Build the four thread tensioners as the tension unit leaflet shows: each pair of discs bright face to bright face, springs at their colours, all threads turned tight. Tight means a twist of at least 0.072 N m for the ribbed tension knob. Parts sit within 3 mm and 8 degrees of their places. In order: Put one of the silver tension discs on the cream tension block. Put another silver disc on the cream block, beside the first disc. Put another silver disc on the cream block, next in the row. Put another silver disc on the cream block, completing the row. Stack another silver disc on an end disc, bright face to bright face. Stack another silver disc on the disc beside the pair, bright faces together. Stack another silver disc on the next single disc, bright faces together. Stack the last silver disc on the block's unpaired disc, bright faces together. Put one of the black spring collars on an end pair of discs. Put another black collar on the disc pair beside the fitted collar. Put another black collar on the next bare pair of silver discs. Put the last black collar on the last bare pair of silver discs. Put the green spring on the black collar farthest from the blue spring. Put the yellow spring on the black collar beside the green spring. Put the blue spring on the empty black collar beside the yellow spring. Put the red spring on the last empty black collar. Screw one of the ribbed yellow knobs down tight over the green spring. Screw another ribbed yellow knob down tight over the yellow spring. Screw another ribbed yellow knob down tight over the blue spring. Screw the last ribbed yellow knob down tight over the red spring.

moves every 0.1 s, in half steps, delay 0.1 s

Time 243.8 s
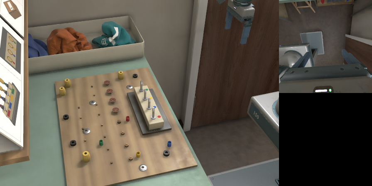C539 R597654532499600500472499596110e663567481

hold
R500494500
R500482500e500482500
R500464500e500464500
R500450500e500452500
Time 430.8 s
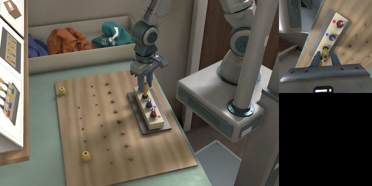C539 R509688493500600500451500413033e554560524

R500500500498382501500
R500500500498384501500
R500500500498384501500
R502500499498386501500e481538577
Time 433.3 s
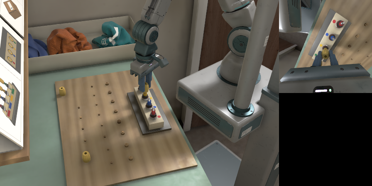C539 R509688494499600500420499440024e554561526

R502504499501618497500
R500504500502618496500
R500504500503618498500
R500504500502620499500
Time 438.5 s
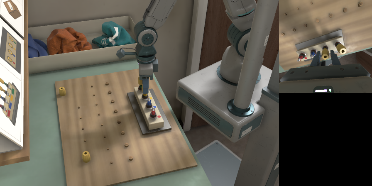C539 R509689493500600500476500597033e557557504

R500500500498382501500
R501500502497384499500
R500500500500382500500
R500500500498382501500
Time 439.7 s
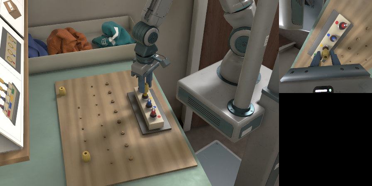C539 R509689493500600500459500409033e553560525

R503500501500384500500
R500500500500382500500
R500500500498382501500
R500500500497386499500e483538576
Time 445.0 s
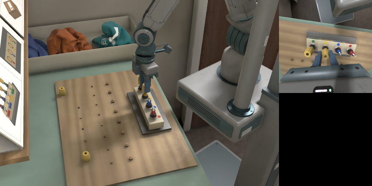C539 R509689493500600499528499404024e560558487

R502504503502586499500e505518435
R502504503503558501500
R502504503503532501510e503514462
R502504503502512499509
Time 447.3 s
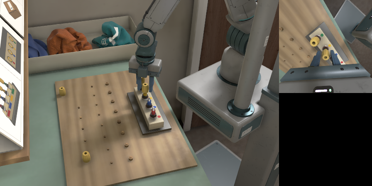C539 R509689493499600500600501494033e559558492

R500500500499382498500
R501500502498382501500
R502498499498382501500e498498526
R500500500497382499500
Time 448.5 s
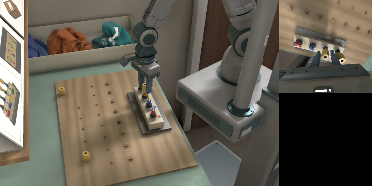C539 R510689493500600500430500572033e556558510

hold
hold
R500500500500502500484
hold
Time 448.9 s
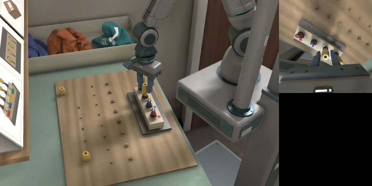C539 R510689493500600500421500562033e556558510

hold
hold
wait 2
R500500500500526500504
R500500500500556500500
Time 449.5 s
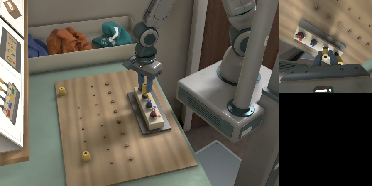C539 R509689493500600500422500563024e556558510

R500500500500586500500
R501500502502604499500
R501500502502614499500
R501500502502616499500e505500463
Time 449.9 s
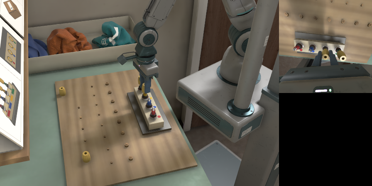C539 R509689493500600500474500597024e557557505

R501500502502616499500
R501500502502616499500
R501500502502616499500
R501502502502616499500
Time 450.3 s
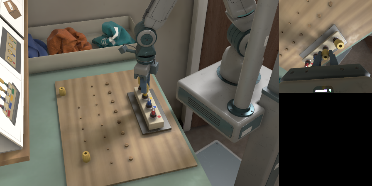C539 R509689493500600499543501590024e557557500

R501502502503616498500
R501502502503616498500
R501502502503614498500
R501502502502614499500
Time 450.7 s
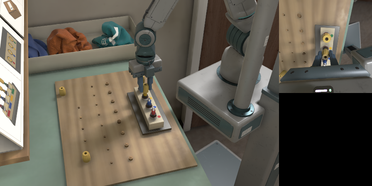C539 R509689493500600499598501521024e558558492

R501502502502616499500
R501502502502616499500
R501502502502616499500
R501502502502616499500
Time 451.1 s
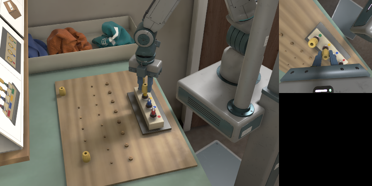C539 R509689493499600499583500444024e559559486

R499502503502616499500
R499502503502612499500e504514452
R499502503502600499500
R499500503502584499500
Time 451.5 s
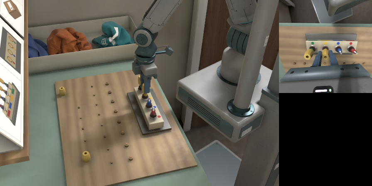C539 R510689493499600499518499402024e560561478

R499500503502556499500
R499500503502530499510e501510476
R499500503502512499509
hold
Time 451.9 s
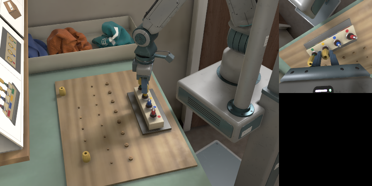C539 R509689494500600499482499402034e561563473

hold
hold
hold
hold
R500500500500472500500
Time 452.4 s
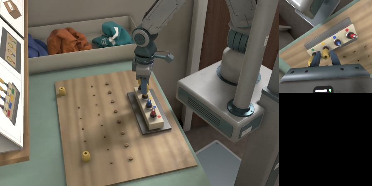C539 R509689493500600500482500402033e561563473

R500500500500442500500
R500500500500414500500
R502500499498398501500
R502500499498388501500
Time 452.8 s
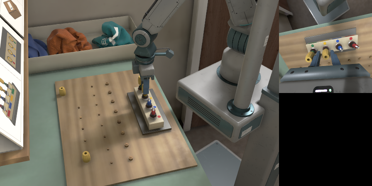C539 R509689493500600500525500403033e560562477

R501500502497386499500
R501500502499384498500
R500500500500384500500
R500498500498386501500
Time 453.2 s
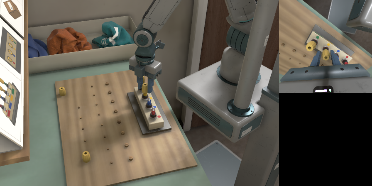C539 R509690493500600500592500460033e559559487

R502500499497386499500
R500500500499386498500
R500500500500386500500
R500498500498386501500
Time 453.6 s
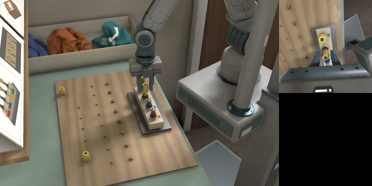C539 R509689493500600500593500538033e558558493

R501500502497386499500
R500500500497384499500
R500500500500384500500
R502498499498386501500e497500521
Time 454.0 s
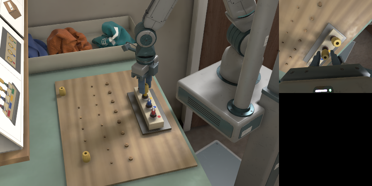C539 R509689493500600500546500589033e557557499

R502500499498390501500
R500500500500404500500
R500500500500424500500
R500500500499456498500
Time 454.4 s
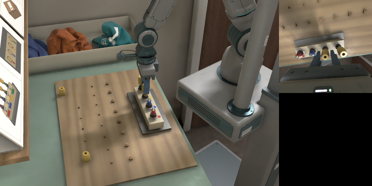C539 R509689493500600500470500595033e556557504

R500500500500482500500
hold
R502500499500500500484
hold
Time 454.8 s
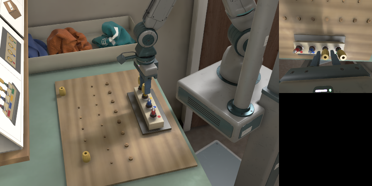C539 R509689493500600500463500593024e556557505

hold
hold
hold
R500500500500500500504
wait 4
R501500502500528500500
R501500502500558500500
R501500502502590499500
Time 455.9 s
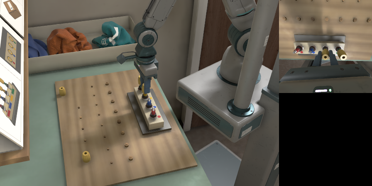C539 R509689493500600500474500597024e556557503

R501500502502606499500
R501500502502616499500
R501500502502618499500
R501500502502618499500
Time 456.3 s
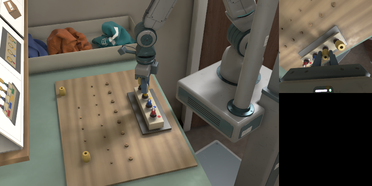C539 R509689493500600499546501589024e557557498

R501500502503618498500
R501500502503618498500
R501500502503618498500
R501500502503618501500
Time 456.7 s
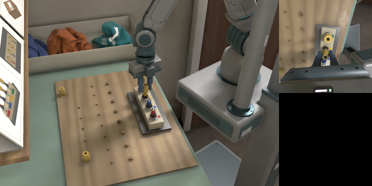C539 R509689493500600499596500526024e558558492

R501500502502618499500
R501500502502618499500
R501500502502616499500e505510456
R499500503502604499500
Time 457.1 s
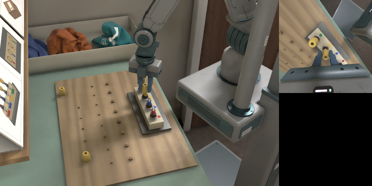C539 R509690493499600499590500456024e559559487

R499500503502586499500
R499500503502558499500
R499500503502532499500
hold
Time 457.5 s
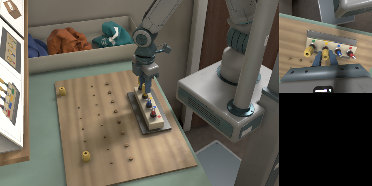C539 R510690493500600499547499412024e560560480

hold
R499500503501502502500
hold
hold
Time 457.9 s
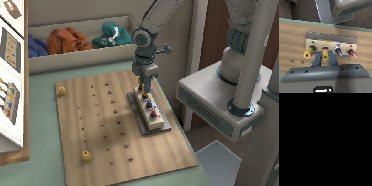C539 R510690493500600500544500410024e560560480

R499500503500500500510
hold
hold
hold
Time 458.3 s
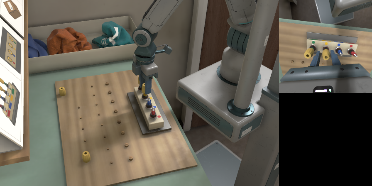C539 R510690494500600499544499410034e560560480

hold
hold
R500480500500488500500
R500460500500474500503
R500436500500464500500
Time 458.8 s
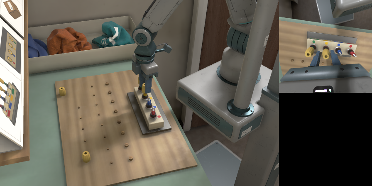C539 R509686494500600500551500414037e563559482

R496426501500460500500
R481426503500460500500
R465436509500460500500
R446464512500460500500
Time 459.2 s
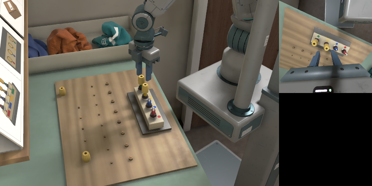C539 R507673494500600500570500429037e570554487

R431492515500460500500
R426514518500460500500
R424524519499460498500
R426528518498460501500
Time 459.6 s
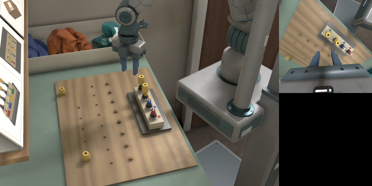C539 R492672498500600500589500455037e559559487

R424528519498460501500
R426528518498460501500
R426528518500462500500
R426528518498462501500
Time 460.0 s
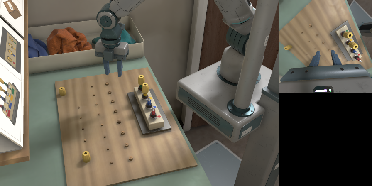C539 R477678501501600500598499481037e545567488

R426526518498460501500
R425526521498460501500
R424528519499460503500
R425528516499460503500e445554515
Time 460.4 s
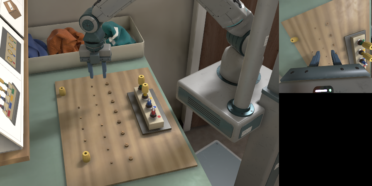C539 R461683505501600500600500509037e533576492

R426528518499460503500
R426528518500462500500
R424528519500462500500
R426528518498460501500
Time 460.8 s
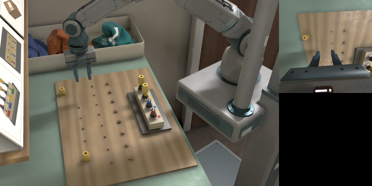C539 R448688508501600500594499533037e525585495

R426528518498460501500
R427528520499460503500
R430530518499460503500
R444528513498460501500
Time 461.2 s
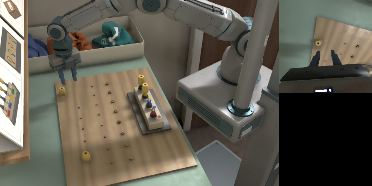C539 R431695512500600500579500561037e512605503

R459526510500462500500
R477520505499470503500
R491514501499478503500
R498506501500488500500
